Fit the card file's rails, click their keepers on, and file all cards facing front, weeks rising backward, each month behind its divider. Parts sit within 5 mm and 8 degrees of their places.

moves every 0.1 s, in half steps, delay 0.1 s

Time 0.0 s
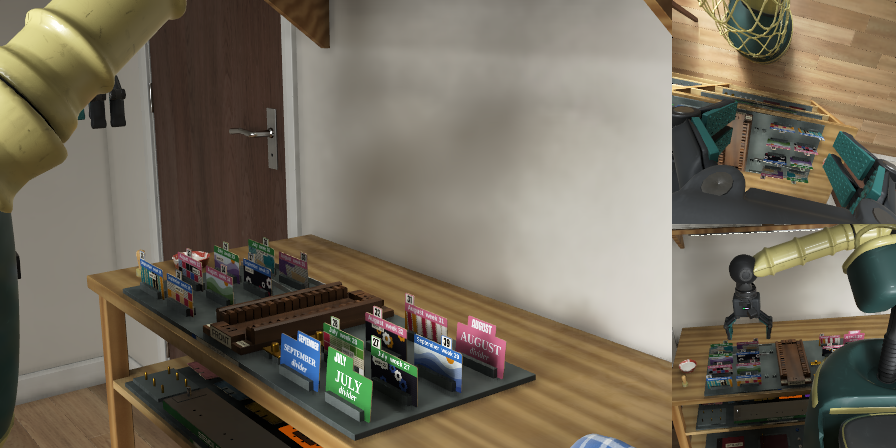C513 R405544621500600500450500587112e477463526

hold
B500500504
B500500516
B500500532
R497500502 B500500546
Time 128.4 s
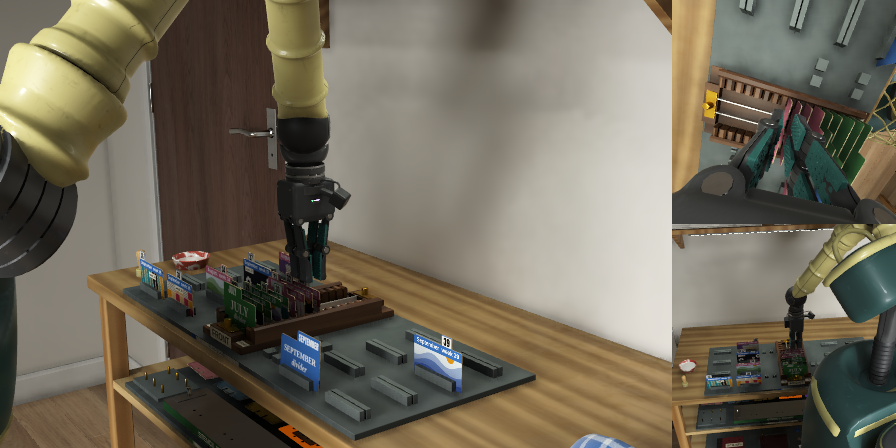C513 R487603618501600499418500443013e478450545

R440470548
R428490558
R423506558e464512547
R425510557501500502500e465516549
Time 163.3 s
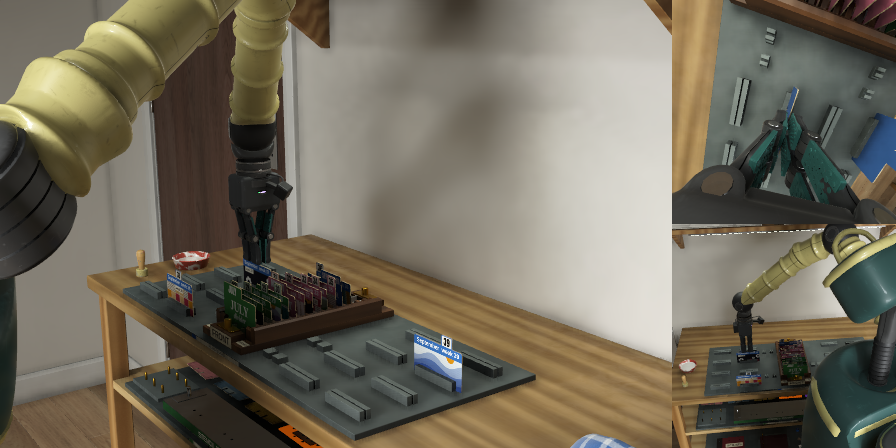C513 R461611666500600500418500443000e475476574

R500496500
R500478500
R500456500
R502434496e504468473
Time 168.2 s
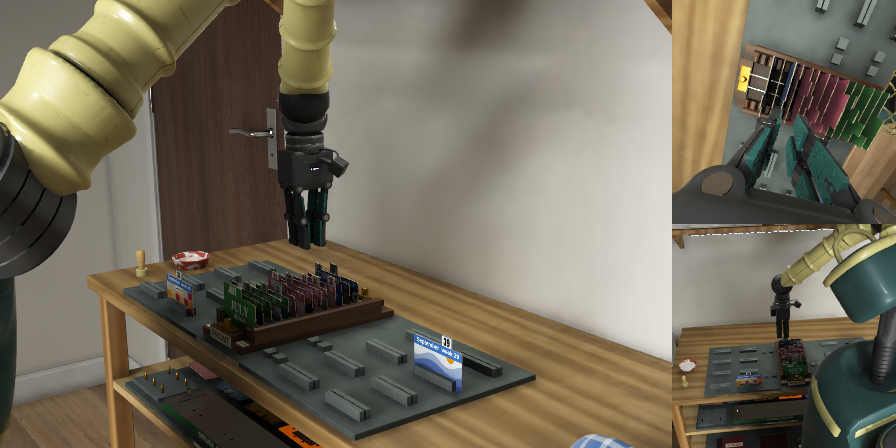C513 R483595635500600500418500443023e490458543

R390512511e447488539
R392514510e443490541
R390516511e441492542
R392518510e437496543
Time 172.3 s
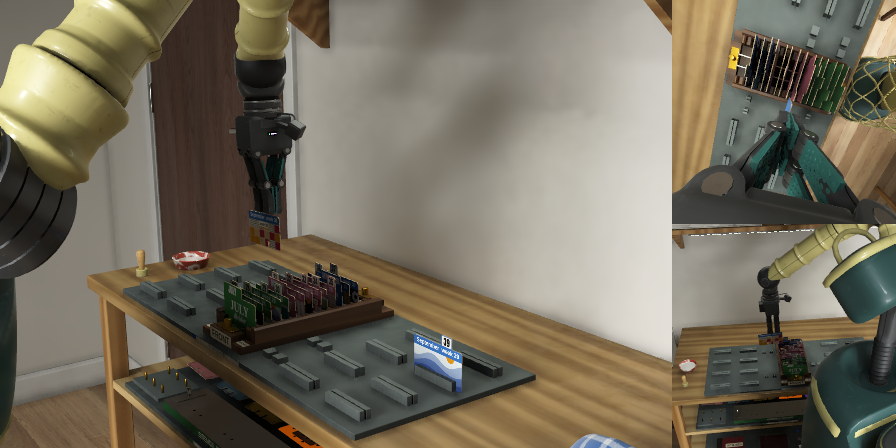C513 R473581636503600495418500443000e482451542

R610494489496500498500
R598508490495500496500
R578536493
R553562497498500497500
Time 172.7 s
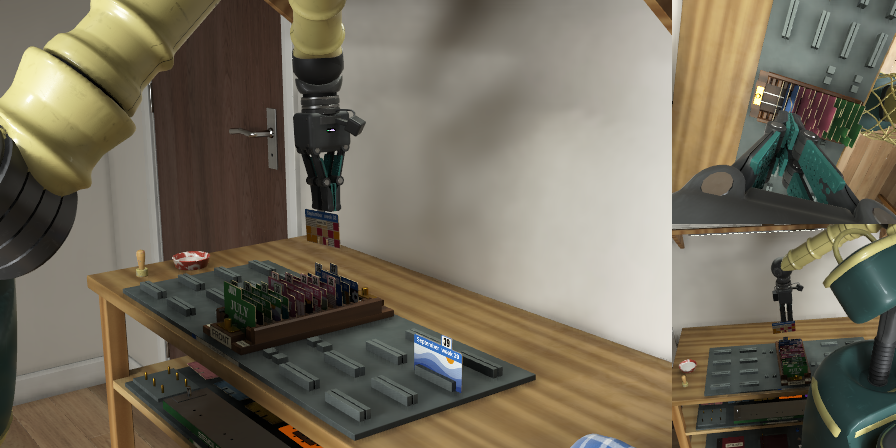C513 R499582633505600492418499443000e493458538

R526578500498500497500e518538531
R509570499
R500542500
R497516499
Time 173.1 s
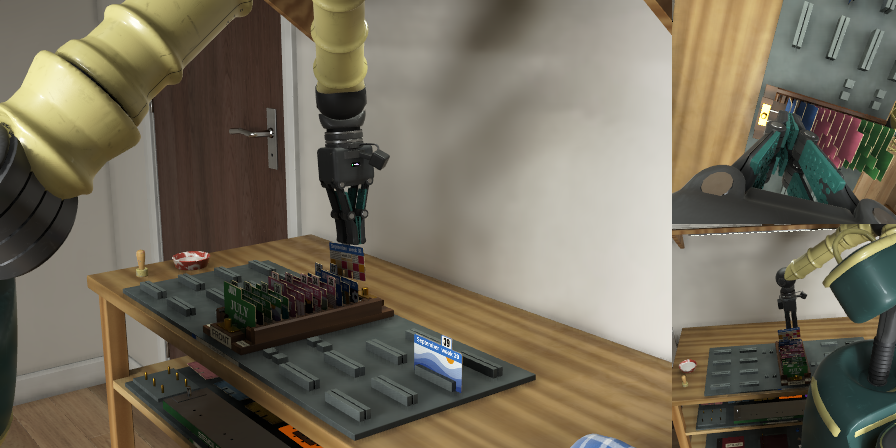C513 R505596633506599491418500443000e496464543

hold
hold
R498500501
hold
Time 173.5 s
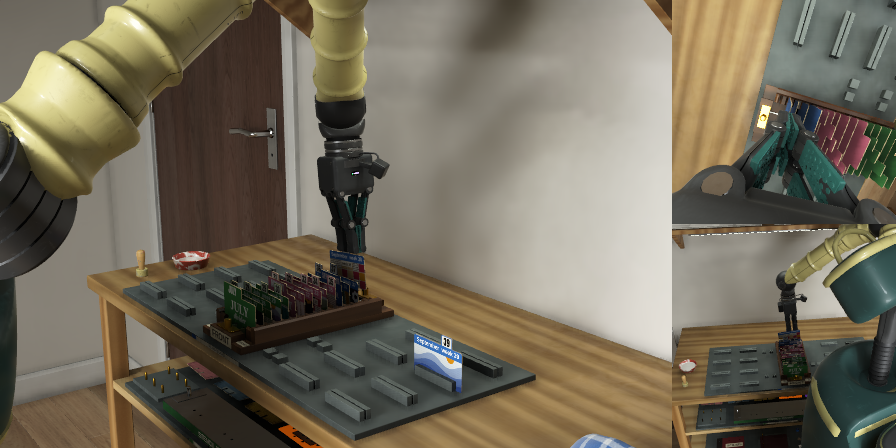C513 R505598633506599491418500443000e496464544

hold
R499510498
R499518498
R497518502
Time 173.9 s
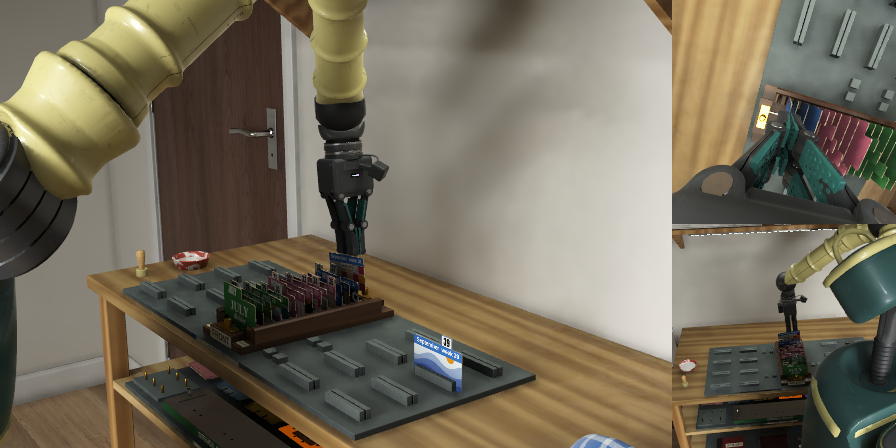C513 R504600632506599491418500443000e496465545

R496512505
R497512502503500501500
R501514497507500503500
R503520493510500508500
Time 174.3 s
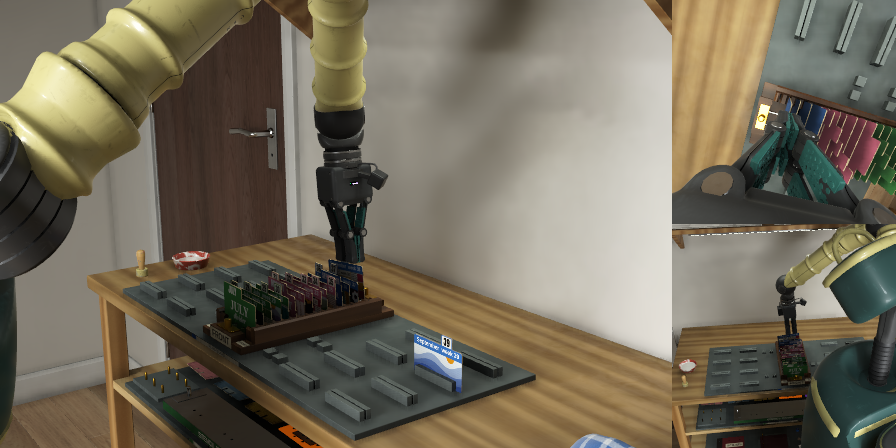C513 R504603633505600493418501443000e497467545

R506524491510500508500
R506520494509500506500
R502512496
R499504498503500501500
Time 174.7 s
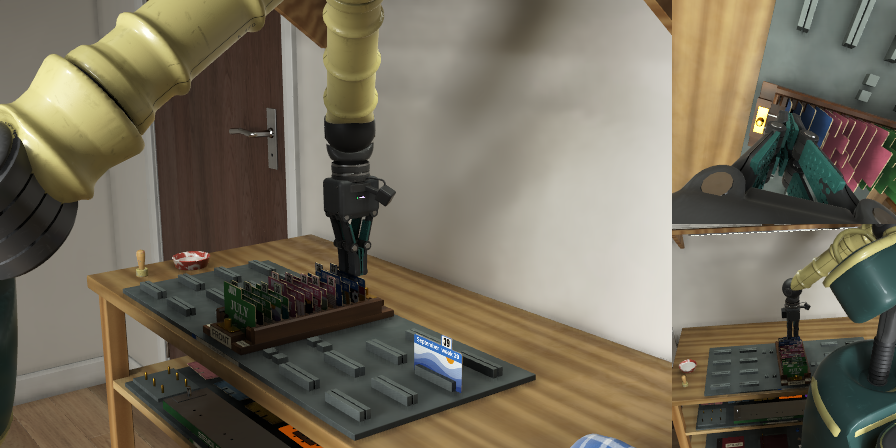C513 R505607631501600499418500443000e502469541

hold
hold
R500500500500500500514
R500500500500500500507
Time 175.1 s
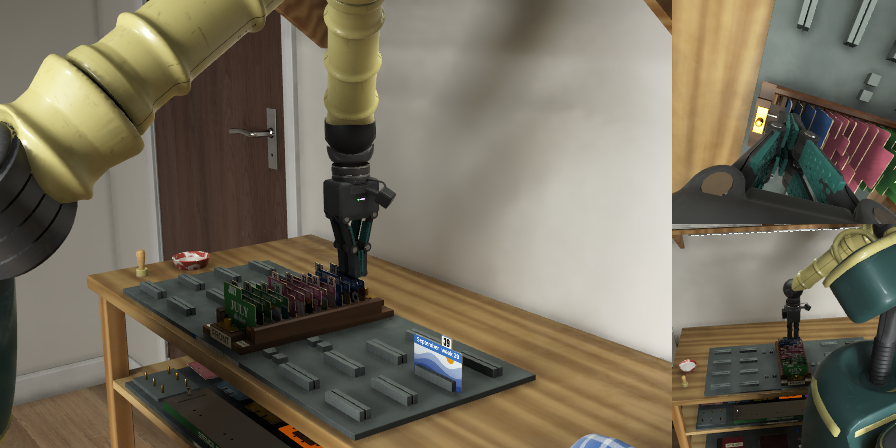C513 R505607631501600500418500443000e502469541

hold
hold
R500496500
R500480500
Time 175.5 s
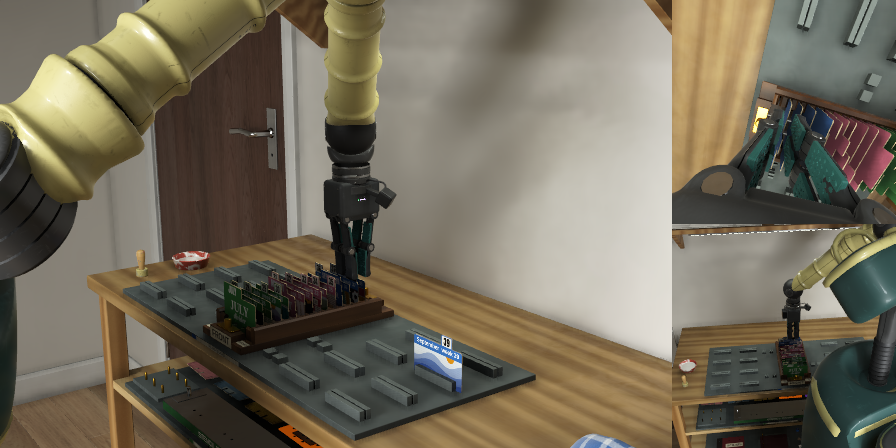C513 R505607631501600500418500443013e502469541

R501462494
R511446472
R522442446500500500511e514468429
R533458425
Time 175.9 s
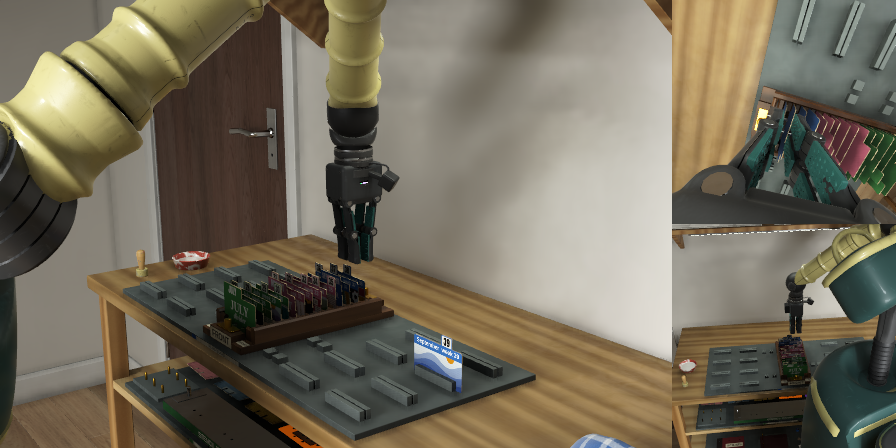C513 R508596625501600500418501443015e503463531

R539482409
R540496406498500501500
R540504406
R540510406e525498420
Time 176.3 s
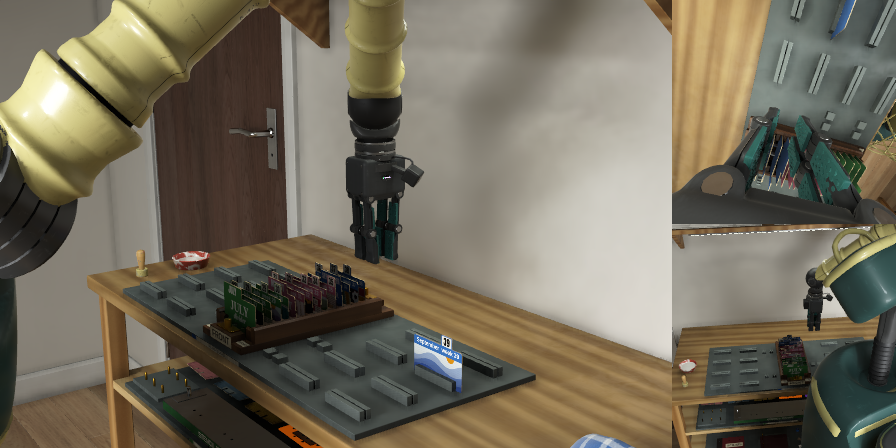C513 R516594607500600500418501443024e506460517

R541512405e525502420
R542512407e520502421
R541512408
R540512406
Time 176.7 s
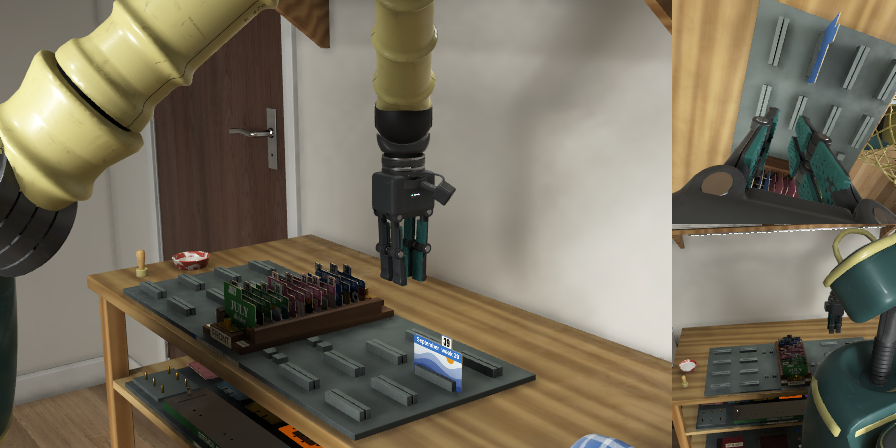C513 R526597584500600501418501443024e512460494

R540512406
R541514408e512512419
R539516409e512514419
R535518418e507512434
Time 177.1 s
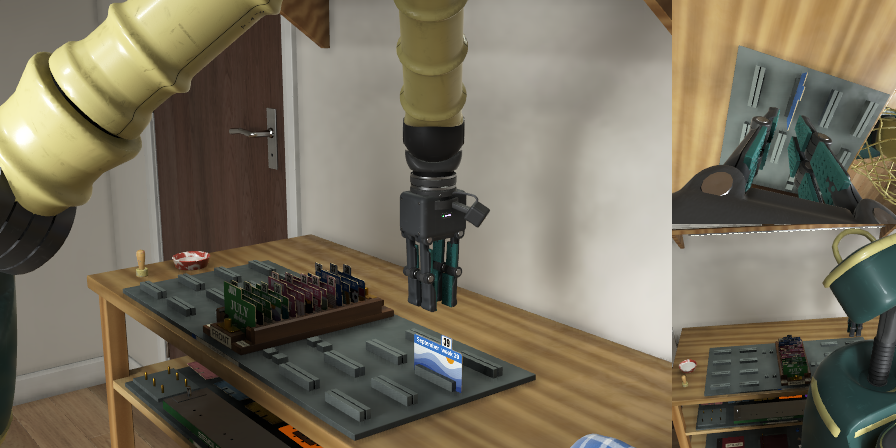C513 R535600563500600501418500443024e515462475

R527518435e504510450
R516516461e503508475
R508512483e502504496
Re500500504
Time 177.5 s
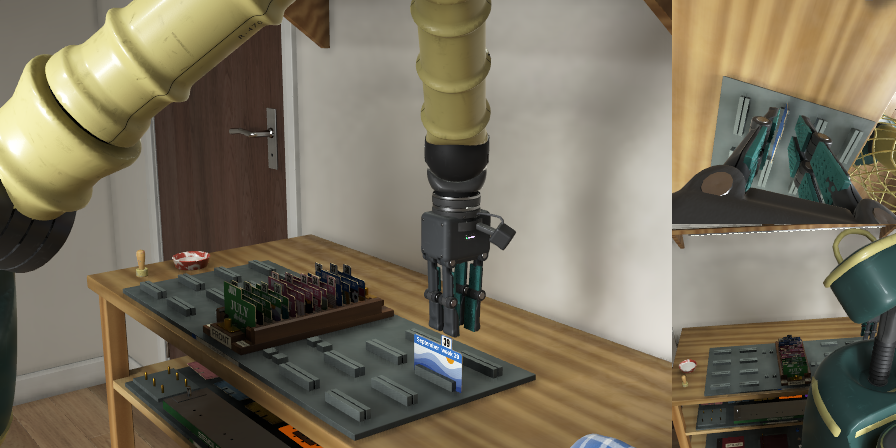C513 R539604553500600500418500443024e516464467

R500500500500500500500
hold
hold
R498508501
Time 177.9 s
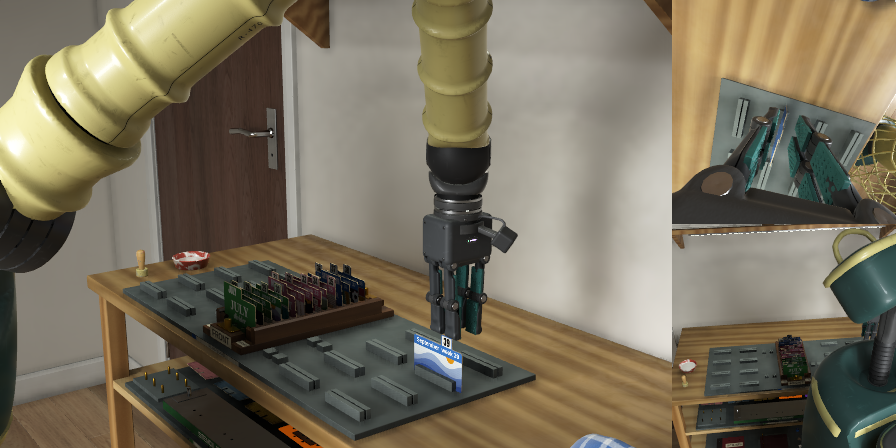C513 R540604553500600500418500443024e516464467

R498516501
R500520500
R500522500
R500518500
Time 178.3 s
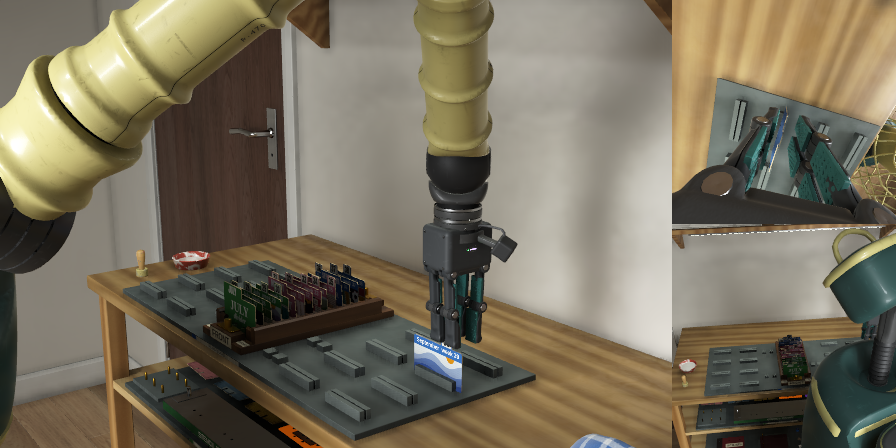C513 R540608553500600500418500443024e518466470

R499510498
R497504499
hold
hold
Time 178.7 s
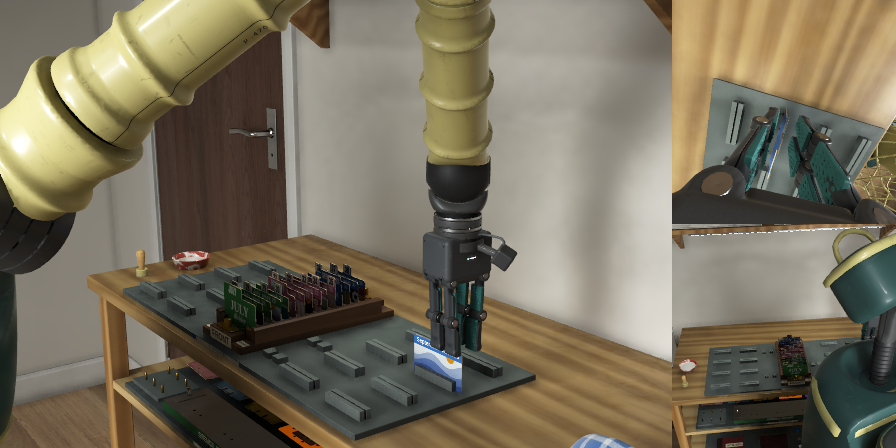C513 R539610553500600500418500443024e518466470

R500498500498500501476
hold
hold
R498500501
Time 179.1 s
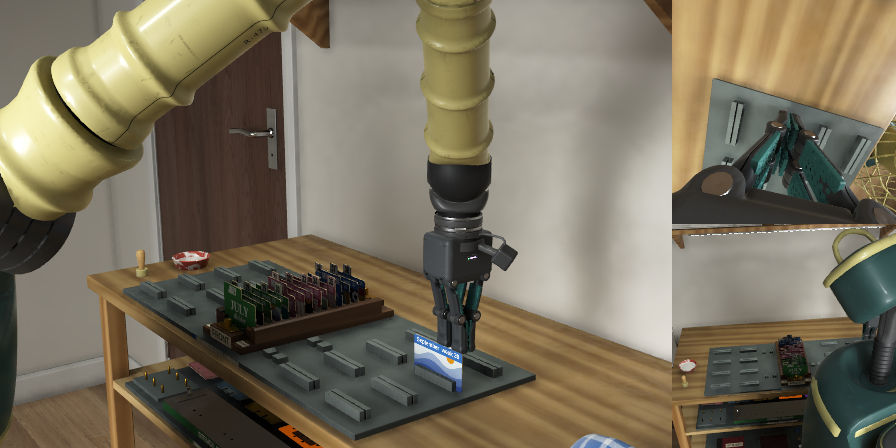C513 R540610553500600500418499443000e518466471

R498496501
R498480501
R498458501
R498434501
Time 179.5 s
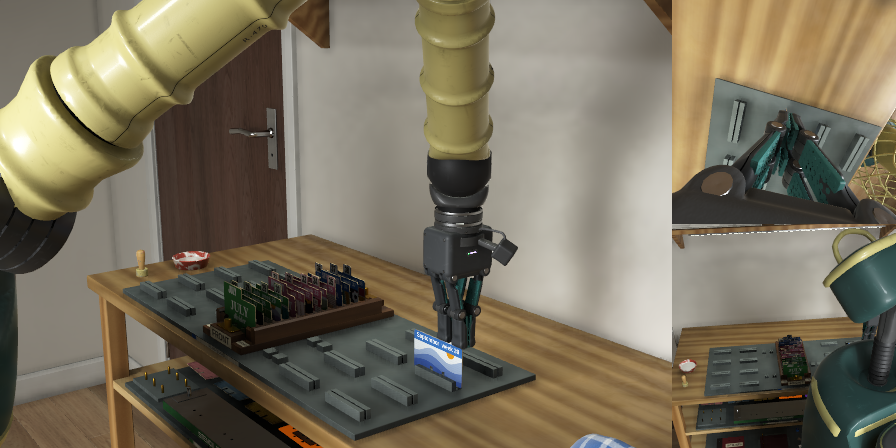C513 R540605553500600500418500443000e516464469

R497416502e472472461
R493406514499500498500e469468470
R487408532e471466495
R478436562497500499500e480470539
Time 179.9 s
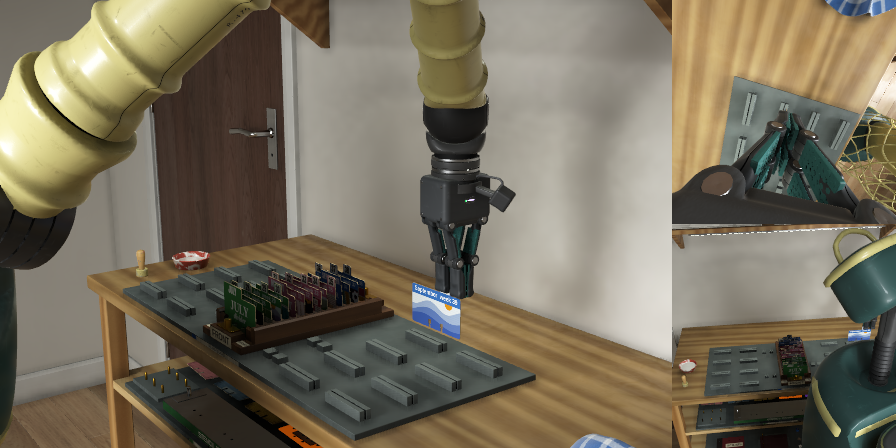C513 R539588555501600500418501443000e511459463

R468468584496500498500e490478577
R463488597496500498500e493484597
R463492602497500499500e491488601
R460494601499500498500e488494600
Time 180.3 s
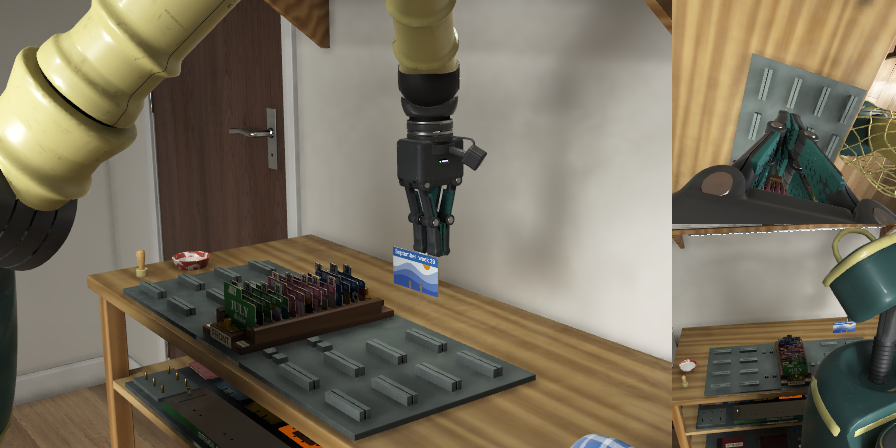C513 R531581576502600496418500443000e507453483

R460494601499500498500e486496597
R460494601499500498500e483498596
R461496603499500498500e480502596
R461496603499500498500e479506594
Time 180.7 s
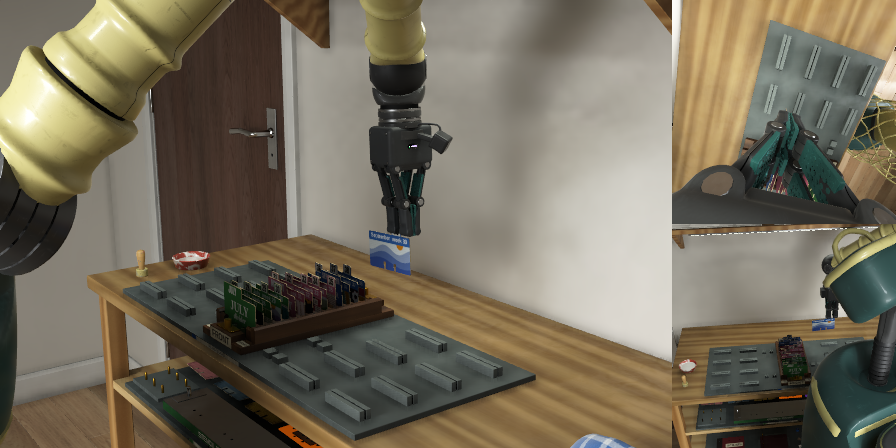C513 R522580599504600494418500443000e503452505

R462494600499500498500e477508591
R462494600498500497500e474510590
R461500599e474516590
R468526584499500498500
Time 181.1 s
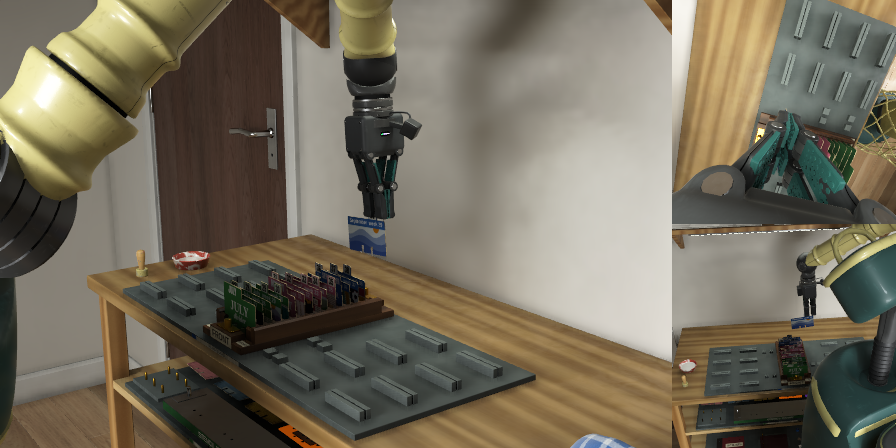C513 R515579618505600492418500443000e499454521

R477554564499500498500
R487572539
R495574515
R499554503502500499500
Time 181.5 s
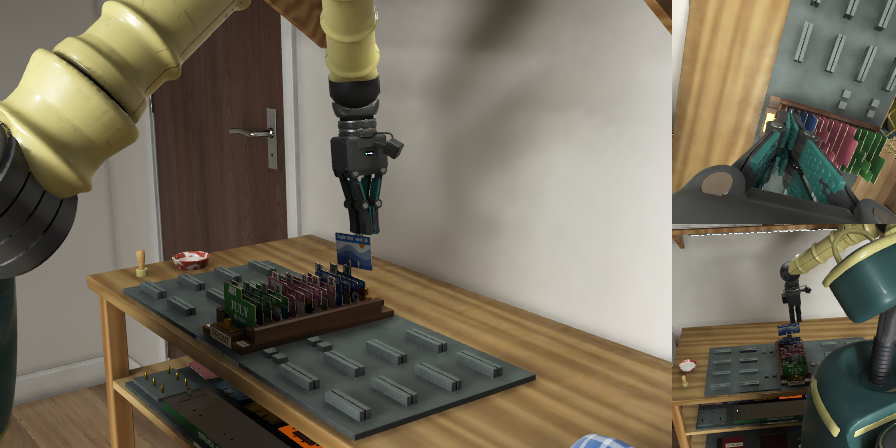C513 R510593631506599491418499443000e496462541

R499528498
R499510498
hold
hold
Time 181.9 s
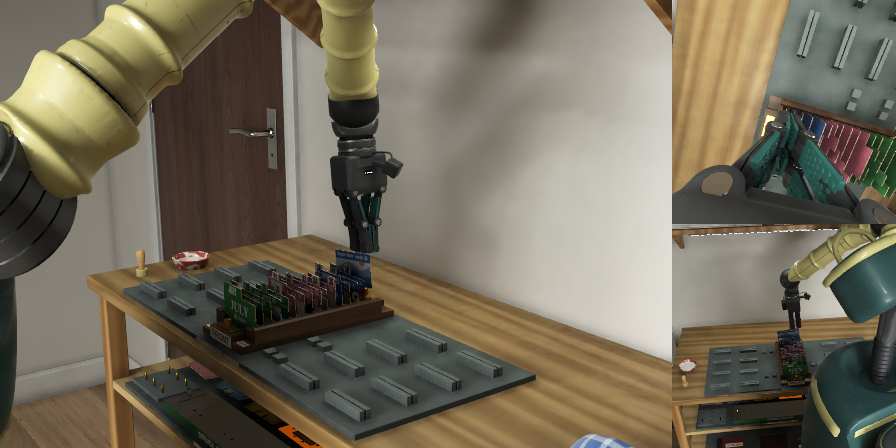C513 R510597631506599491418500443000e496464542

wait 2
R502508499
R502518499
R499520503
R496514505
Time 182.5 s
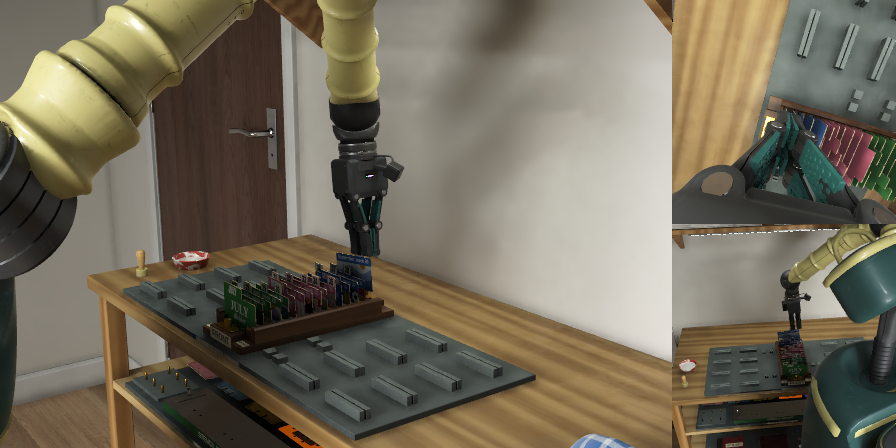C513 R510600631506599491418500443000e497465544

R498512501503500501500
R501514497508500505500e523512483
R505522492512500507500e533516474
R506526491512500507500e533518477
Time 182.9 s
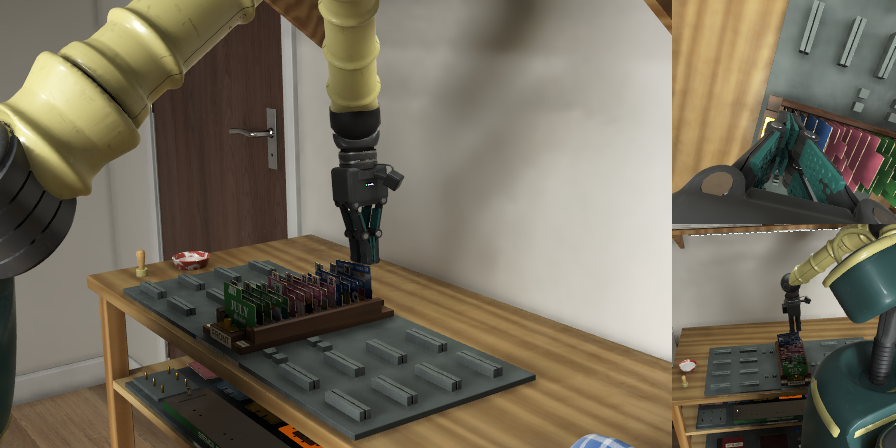C513 R510602631505600493418500443000e498467543

R504522495508500505500
R501512497505500504500
R499504498
hold
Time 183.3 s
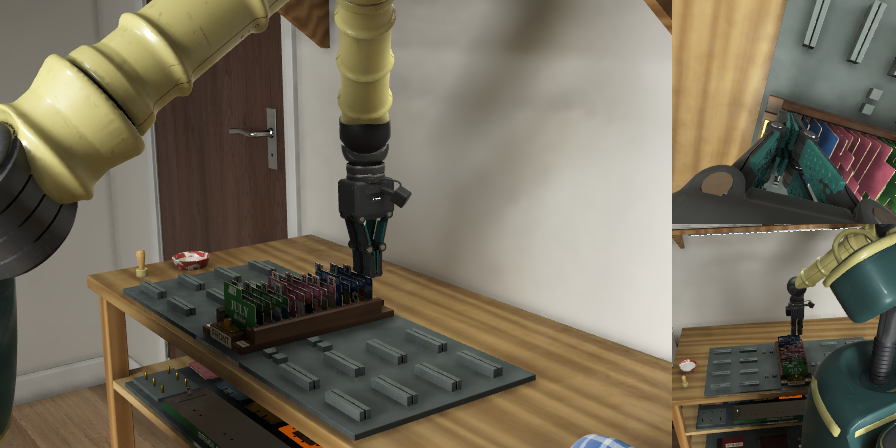C513 R511607629500600500418500443000e504470538

R500502500
hold
R500500500
hold
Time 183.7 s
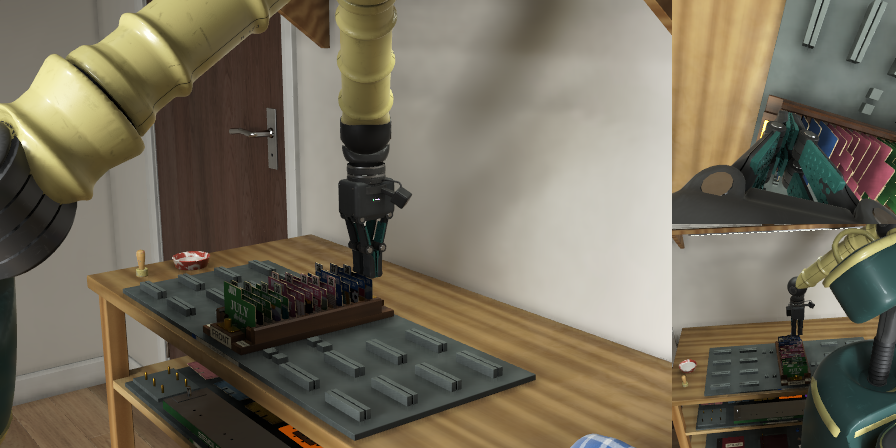C513 R511607629500600500418500443000e504470538

hold
hold
R500500500500500500514
R500500500500500500507
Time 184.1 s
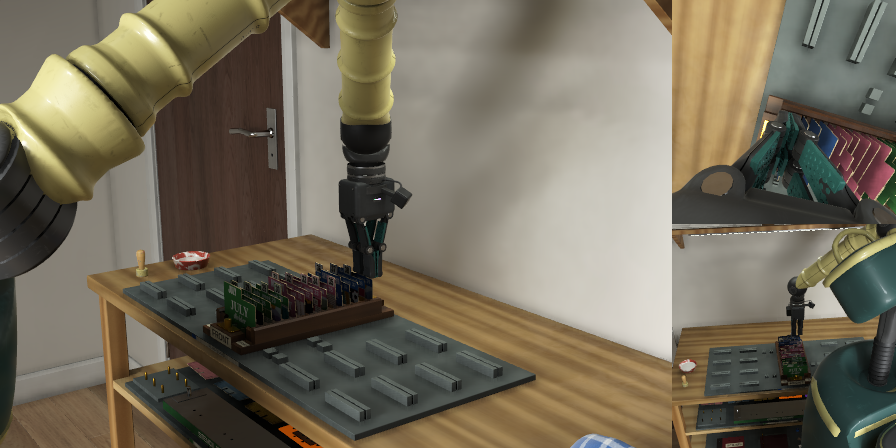C513 R511607629500600500418500443000e504470538

hold
hold
R498496501
R500482500
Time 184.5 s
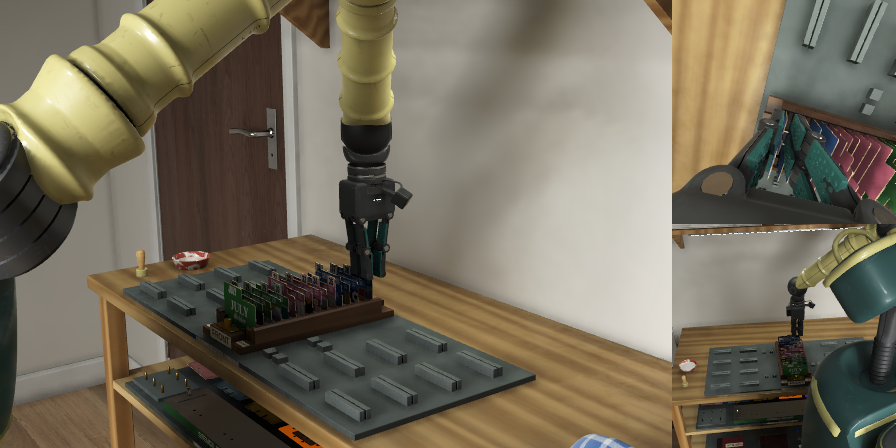C513 R511607629500600500418500443013e504470539

R499460498
R492430495
R485406491500500500540
R465404475500500500540
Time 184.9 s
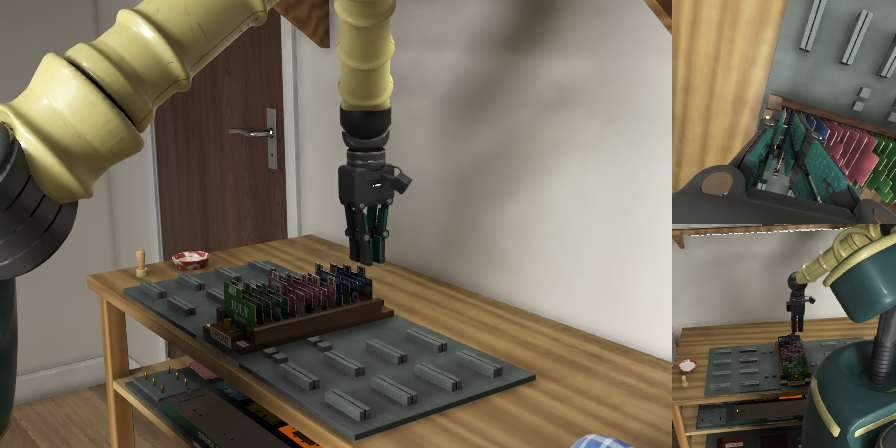C513 R511595629500600500418500443013e501462532

R441420459500500500540e472442445
R432440453498500501540e472448449
R435454454498500501527e470454457
R451470467e479468471
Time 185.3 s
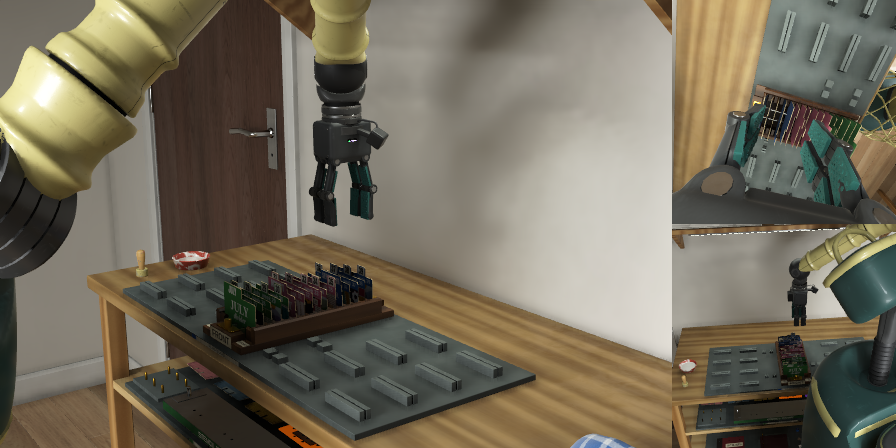C513 R500580621501600500418501443067e496452523

R472486482e490486485
R488496493e497496495
hold
hold
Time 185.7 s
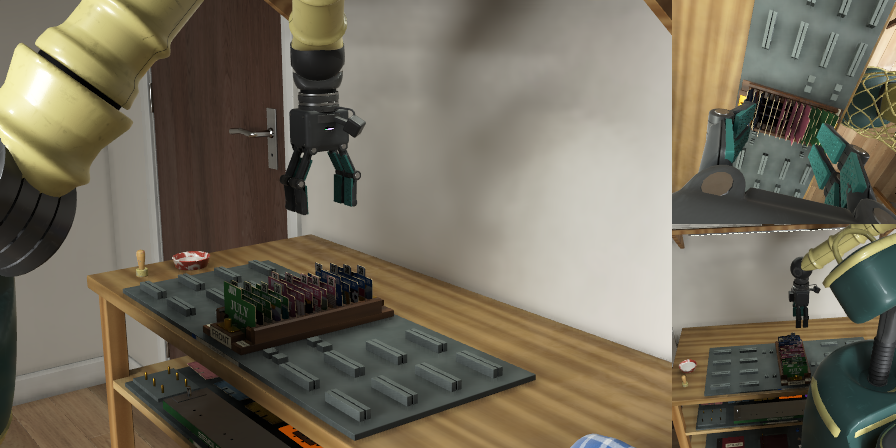C513 R493576616501600500418501443080e493447518

hold
R500500500
hold
hold
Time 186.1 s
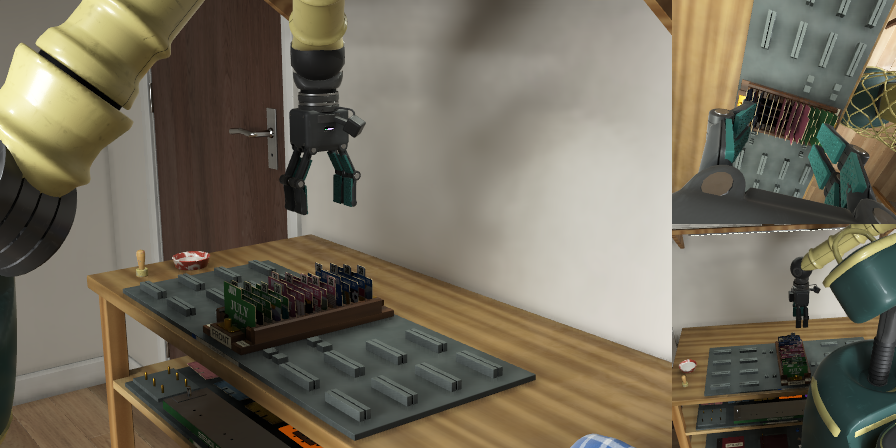C513 R493576616500600500418500443080e493447518

hold
hold
hold
hold
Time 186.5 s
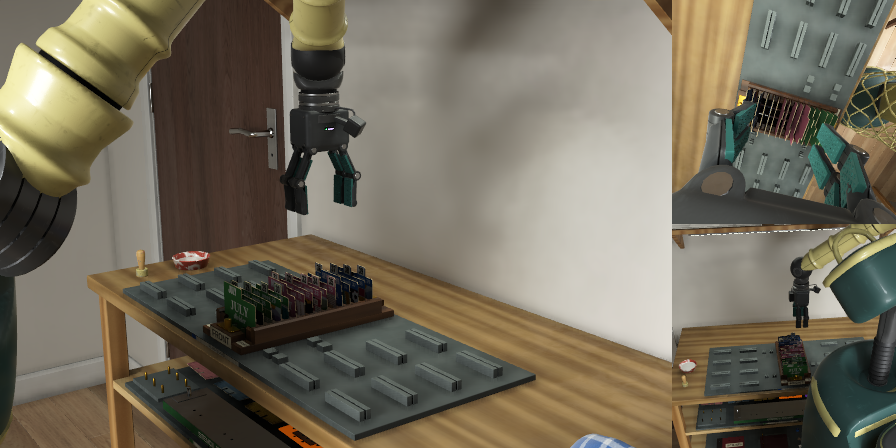C513 R493576616500600500418500443080e493447518

hold
hold
hold
hold
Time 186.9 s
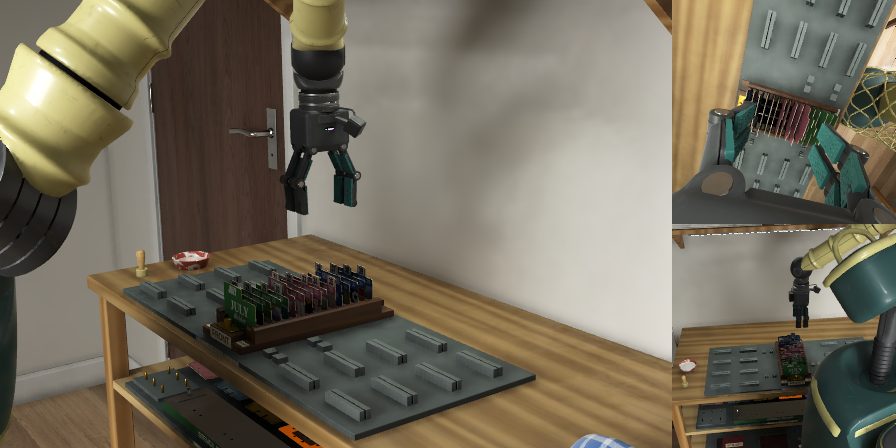C513 R493576616500600500418500443080e493448518

done
